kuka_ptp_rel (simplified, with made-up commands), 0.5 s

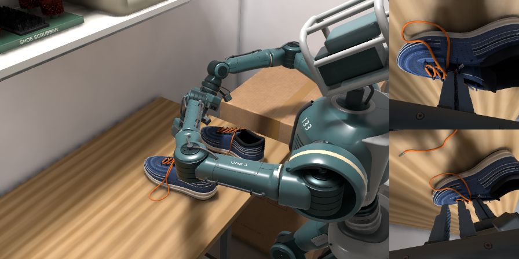R joints 90 48 -89 98 105 -56 -16, 523 -109 163, 20 57 -80, -89 45 10, 14. L joints 86 5 -89 75 68 -103 124, 521 22 112, 21 31 -93, -82 57 1, 3. Torso joints 373. Base. Camera 24 884 919, 37 -73 -57, -90 -43 -3

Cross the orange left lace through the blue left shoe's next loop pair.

R: PTP_REL {A1 0.11, A2 -0.01, A3 0.06, A4 -0.04, A5 0.10, A6 -0.14, A7 0.01}
L: PTP_REL {A1 -1.16, A2 3.45, A3 3.39, A4 0.92, A5 4.06, A6 3.63, A7 -6.74}
L: GRIP(0.0)
SET_torso({t1 -1.3})
